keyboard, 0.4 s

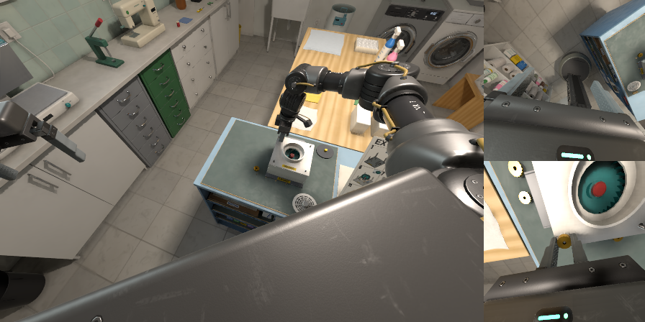R 187 627 525, 0 100 0, -32 0 -95, 25. L -386 290 175, 0 100 0, 94 0 34, 110. Base. Head -20 58. Camera 742, 0 85 53, 100 0 0

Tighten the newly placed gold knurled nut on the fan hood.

R> d1 e47 x25
